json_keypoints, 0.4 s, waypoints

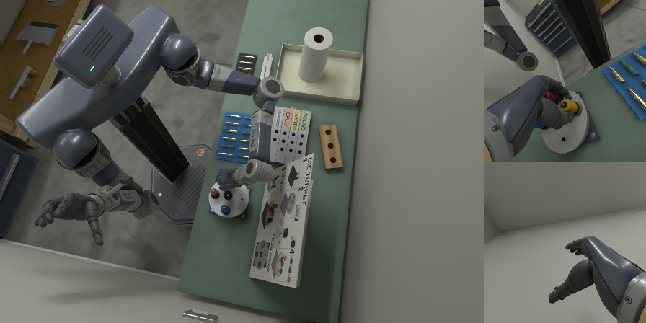R 351 -304 616, 82 -26 50, -52 -1 85, 96, tips 15 -12 123, 21 106 124, 4 106 125, -13 107 122, -28 104 102. L 392 58 110, 0 1 -100, 82 57 1, 23, tips 14 -27 124, 25 -64 126, 6 -65 125, -10 -42 57, -22 -42 52. Base. Camera 700 -117 1271, -26 21 -94, 75 66 -6
{"right": {"points": [251.6, -273.6, 556.0, 380.9, -303.8, 567.0, 320.2, -305.0, 665.9], "thumb": [14.9, -12.1, 123.1], "index": [21.1, 105.7, 124.2], "middle": [4.0, 106.3, 125.3], "ring": [-12.5, 106.7, 121.6], "little": [-28.1, 104.4, 102.2]}, "left": {"points": [391.1, 56.5, 230.1, 409.2, 69.7, 110.2, 373.9, 45.3, 109.9], "thumb": [14.1, -26.6, 124.5], "index": [24.7, -64.3, 125.7], "middle": [5.8, -64.6, 125.4], "ring": [-9.7, -42.1, 57.2], "little": [-21.7, -41.6, 51.9]}, "base": [0.0, 0.0, 0.000]}

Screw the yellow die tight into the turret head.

{"right": {"points": [251.5, -272.7, 556.1, 380.9, -303.0, 567.1, 320.2, -304.1, 666.0], "thumb": [14.9, -12.0, 123.1], "ring": [-12.6, 106.7, 121.6]}, "left": {"points": [391.7, 58.2, 230.5, 394.1, 84.5, 110.6, 389.2, 32.8, 110.4], "thumb": [15.0, -23.6, 124.5], "index": [24.4, -70.4, 125.7], "middle": [5.8, -69.6, 125.4], "ring": [-9.6, -39.1, 60.9], "little": [-20.9, -39.5, 54.7]}, "base": [0.2, -0.2, -0.001]}
